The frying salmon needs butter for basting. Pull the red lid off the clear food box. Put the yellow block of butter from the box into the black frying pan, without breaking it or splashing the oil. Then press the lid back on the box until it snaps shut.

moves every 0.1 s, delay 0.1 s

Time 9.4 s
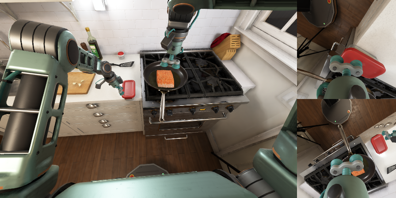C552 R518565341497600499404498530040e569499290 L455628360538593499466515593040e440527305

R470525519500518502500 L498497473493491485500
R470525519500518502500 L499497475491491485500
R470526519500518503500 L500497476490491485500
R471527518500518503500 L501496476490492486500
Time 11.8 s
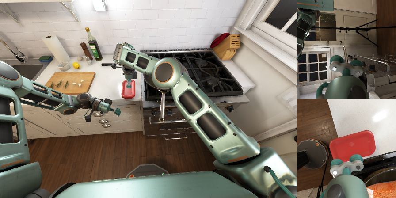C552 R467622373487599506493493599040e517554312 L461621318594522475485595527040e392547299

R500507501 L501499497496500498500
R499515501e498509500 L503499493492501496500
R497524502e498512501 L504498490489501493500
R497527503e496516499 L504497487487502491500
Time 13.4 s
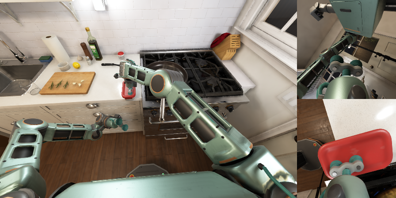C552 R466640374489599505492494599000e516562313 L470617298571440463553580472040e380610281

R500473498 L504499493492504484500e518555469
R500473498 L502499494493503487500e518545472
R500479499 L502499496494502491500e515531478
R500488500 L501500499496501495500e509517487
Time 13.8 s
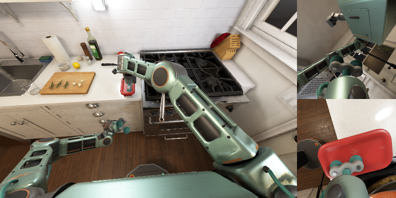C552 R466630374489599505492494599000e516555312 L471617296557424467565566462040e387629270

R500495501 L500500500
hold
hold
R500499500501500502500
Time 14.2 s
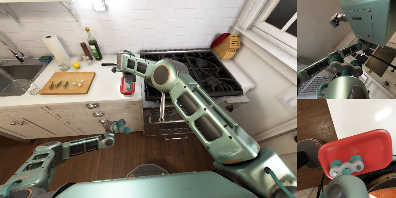C552 R466629373489599505492494600000e517554312 L471617296555423468566564461040e388631269

hold
hold
hold
R500492498501498501500 L500500499499501498500
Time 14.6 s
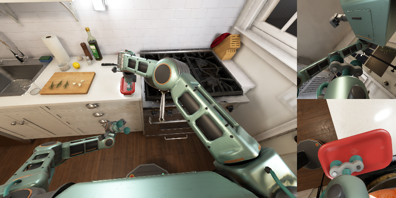C552 R466629374488599505492494600000e518554313 L471617296555423468566564461040e388631269

R500484494501495501500 L501500498498502495500e510517486
R501474487501492501500 L502500498495502492500
R502466478500490501500 L501500497493503489500
R503464469500489501500 L501499497492504487500
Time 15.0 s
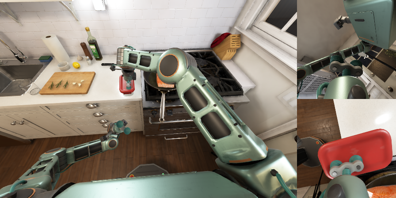C552 R466619368487599505482493598000e523542312 L471616295545415471571553454040e396642260

R504466463500488501500 L500500499491504486500
R504470458500487501500 L500501500490504486500
R504474455500487501500 L499501501490504486500
R504478453500487501500 L498501502489504486500
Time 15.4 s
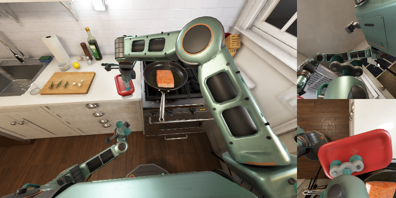C552 R468606351486599503464492593000e533525308 L470617295524405482577530444040e416655243

R504480453500488501500 L497501502489504487500
R504482452499488501500 L496501503490504487500
R504484450499487501500 L495501504491503488500
R504487450500487501500 L496501503493502491500
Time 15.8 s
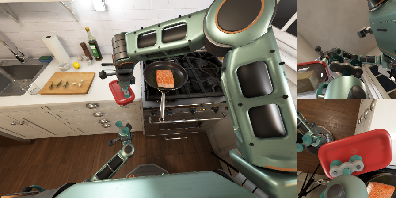C552 R470599330486599500447492585000e542515304 L469617297505400496577507436040e432659231

R504489450500487501500 L498500502495502495500
R504491449499487501500 L499500501497501497500
R504494450499488501500
R504500455499489501500
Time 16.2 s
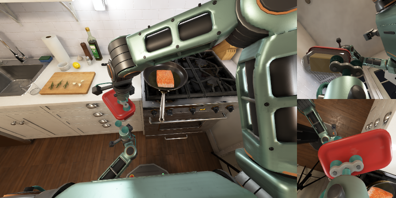C552 R472595308486599497433492574000e547508299 L468618297500400500576500435040e436660228

R504506462499490501500 L500500500500500500460
R502510475499493501500
R501512486500496501500
R500512495
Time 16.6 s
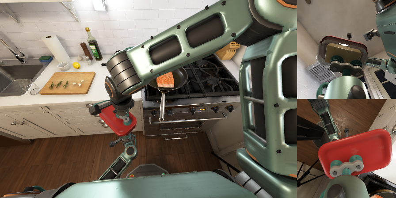C552 R473599296486599496425492566000e546508299 L468618298500400500576499435000e436660228

R500510499
R500508500499500501500
R500506500
L501498500
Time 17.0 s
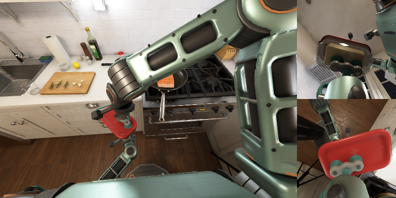C552 R473603296486599495425492566000e545509300 L468618298500400501576499435000e436660228

R500503500 L501497500501500500500
R500503499
hold
hold
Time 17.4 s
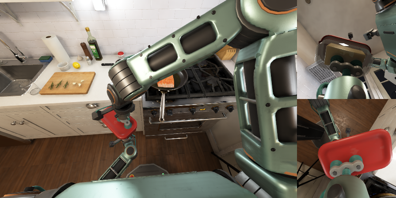C552 R473603296486599496425492566000e545509300 L468618298500400500576500435000e436660228

R500503500499500500530
hold
hold
hold
hold
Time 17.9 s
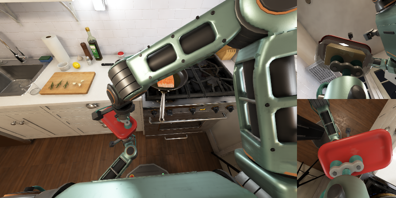C552 R473604296486599495425492566040e545510300 L468618298500400500576500435000e436660228

hold
R500500500
R500496499
R501490498
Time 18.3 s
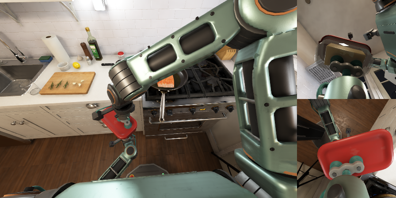C552 R473603296486599495425492566040e545509300 L468618298500400500576500435000e436660228

R507482492501500498500
R514478484502500496500
R523480474502499494500
R530486467503499492500
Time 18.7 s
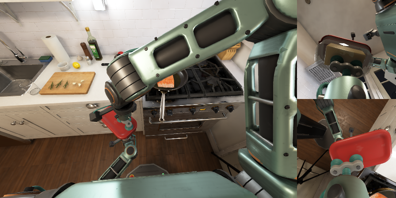C552 R479595289491600497424495565040e549503294 L468618298500400500576500435000e436660228

R535495466503500493500
R534506470502500495500e511493494
R526519478500500497500e501503504
R516530486500500498500e490510511
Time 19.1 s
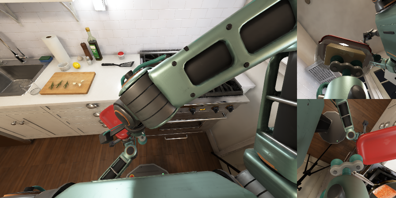C552 R492598277498600501424498565040e552499291 L468618298500400500576500435000e436660228

R506537494
R499539500
R495534504
R493525506
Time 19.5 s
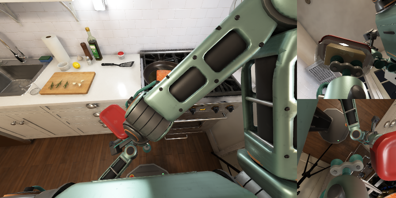C552 R493613276499600501424499565040e543507296 L468618298500400500576500435000e436660228

R490512509
R489503510
R490497508
R492493506
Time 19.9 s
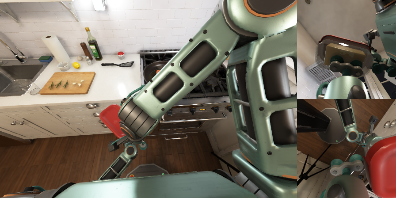C552 R488616280499600501424499565040e539509298 L468618298500400500576500435000e436660228

R496490503
R499488501
R500487500
R500487500
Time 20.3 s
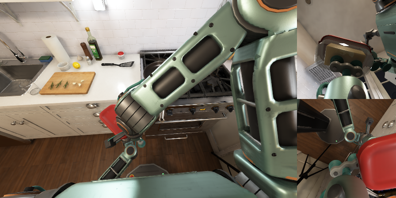C552 R487612281500600501424499565040e541507296 L468617298499400501576499435000e436660228

R500488500
R500490500
hold
hold
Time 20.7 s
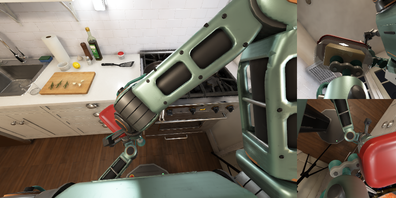C552 R487608281499600501424499565040e543505295 L468618298499400500576499435000e436660228

hold
R500503499
R501506499
R504510497
R507512494
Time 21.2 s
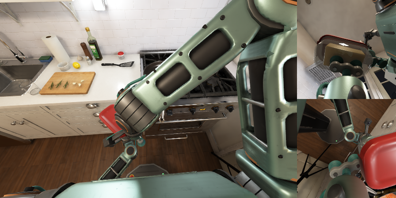C552 R488610281499600501424499565040e542506296 L468618298500400500576500435000e436660228

R512507489
R515499486e508499502
R514487488e515492497
R510476493
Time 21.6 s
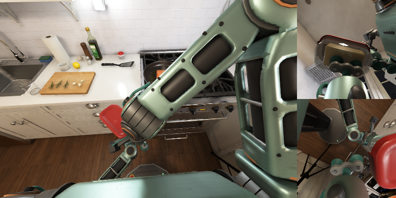C552 R493612276499600501424499565040e545505296 L468618298500400500576500435000e436660228

R504466496
R499462500
R492464507
R484469514
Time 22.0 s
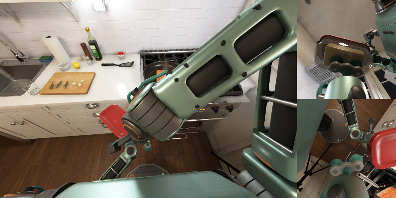C552 R494597276499600501424498565040e554498289 L468618298500400500576500435000e436660228

R474480522499500500500
R467492529499500502500
R466502534498500506500
R469508535497501510500
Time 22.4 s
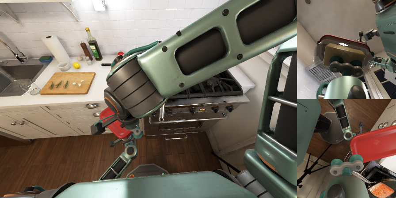C552 R482590286497600499424498565040e550499290 L468618298500400500576500435000e436660228

R478509528496501510500
R487507519497500508500
R494504509499500505500
hold
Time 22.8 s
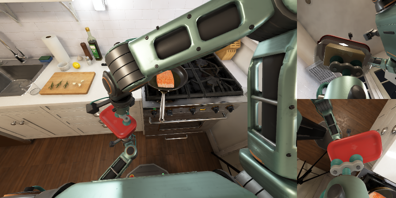C552 R473593297485599494425492566040e549505296 L468618297500400500576500435000e436660228

hold
hold
R500504500
R500509500
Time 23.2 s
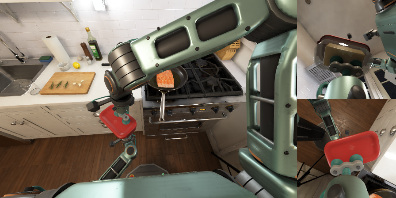C552 R473593297484599495425491566040e549505297 L468618298500400500576500435000e436660228

R500514500499500501500
R499517500e498512512
R500516500
R500512500500499500460
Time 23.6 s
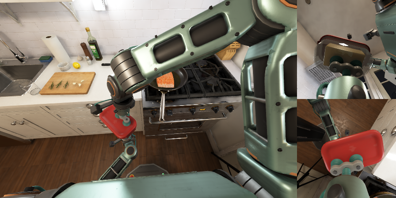C552 R473600297483598494425491566040e548510301 L468618298500400500576500435000e436660228

R500508500
R501505499500500500500
R501503499
R501501500
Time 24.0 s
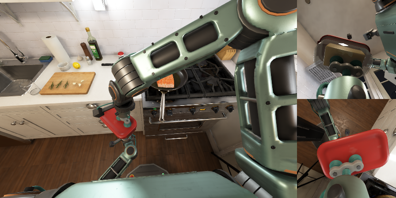C552 R473603297483598494425491565000e547511301 L468618298500400501576500435000e436660228

R501497500
R501492500
R500483500
R500478500
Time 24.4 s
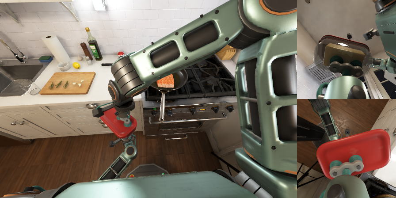C552 R473601297484598493425492565000e548509300 L468618298500400500576500435000e436660228

R501480499
R500486499
L500499500
hold
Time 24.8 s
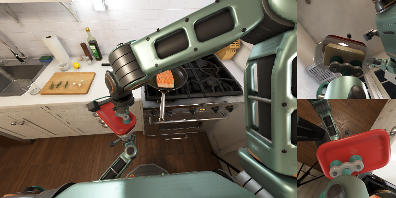C552 R473593297484598493425492566000e549506298 L468618298500400500576500435000e436660228

R500500500
hold
R501499501500500502500
R500496506500501502500
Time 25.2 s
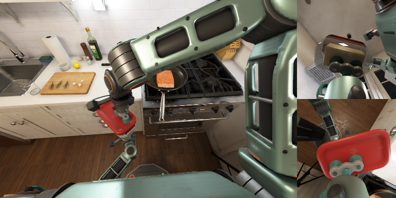C552 R473593297483598493425492566000e550506298 L468618298500400500576500435000e436660228

R499493513500503501500
R497492527500506500500
R495492539500508500500
R494497547500509501500
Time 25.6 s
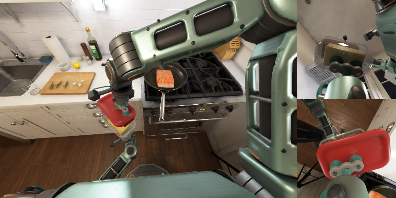C552 R472590309483598494431492572000e549507298 L468618298500400500576500435000e436660228

R494502551501510501500
R494508552501511501500
R494512552501511501500
R494516549501511500500
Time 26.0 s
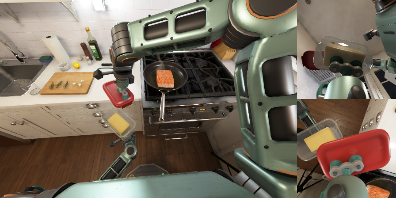C552 R469593331482598497443492582000e543513302 L468618298500400500576500435000e436660228

R494520549501511500500
R495525547501511501500
R495529544502510501500
R495534541502510501500
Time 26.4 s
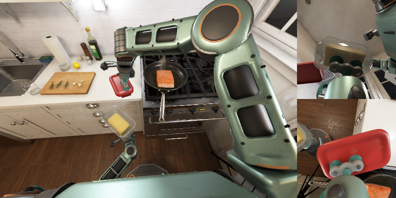C552 R467603351482598500457492590000e534524308 L468618298500400500576500435000e436660228

R495538538501511501500
R496541532501511501500
R497544527501511500500
R497547522501511500500
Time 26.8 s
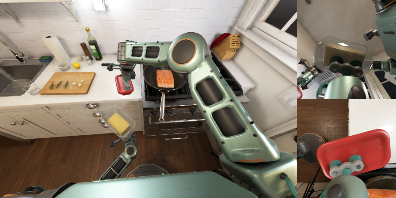C552 R465620366483598503473493596000e525542313 L468618298500400500576500435000e436660228

R497549518502510501500
R498551513502510501500
R498551509501510501500
R499543505501508500500
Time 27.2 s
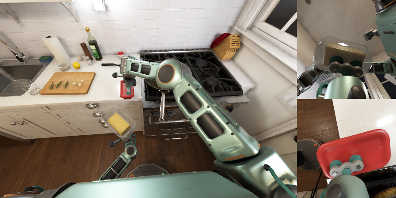C552 R464642372483598506488492599000e519561315 L468618298500400500576500435000e436660228

R499533502501506500500
R499522501
R500513500
R500508499
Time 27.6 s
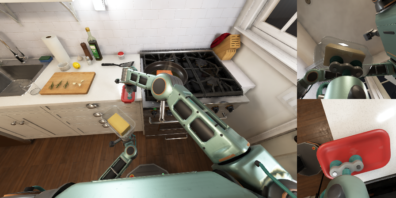C552 R464652373484598507493492599000e517570314 L468618298500400500576500435000e436660228

R500505500
hold
hold
hold
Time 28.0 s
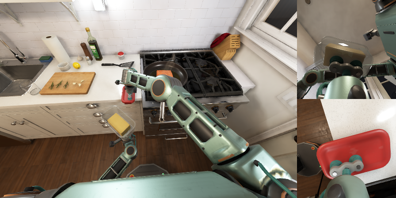C552 R464653373484598508493491599000e516571314 L468618298500400500576500435000e436660228

R500501500500500500530
hold
hold
hold
R500501500
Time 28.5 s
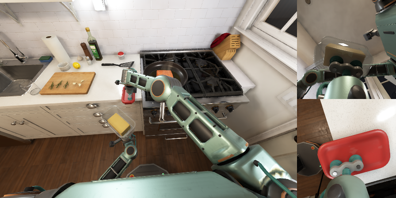C552 R464654373485598508493491599040e516571313 L468618298500400500576500435000e436660228

hold
R500499500
R500495500
R500490500
